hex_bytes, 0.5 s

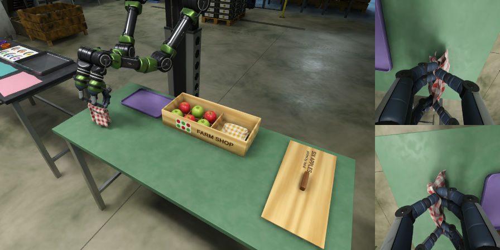R -514 642 976, 1 100 2, 53 -2 85, 0, tips 0 -5 142, 12 7 144, -12 7 144. L -435 642 928, 0 100 4, -50 3 -87, 0, tips 0 4 141, 12 -8 144, -12 -8 145. Base. Camera 772, 0 64 77, 100 0 0

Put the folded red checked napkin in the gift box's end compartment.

8078A16548227FB7FDFFF80080080080080080080080080080D7626547CD82D859FFF800800800800800800800800800800800800
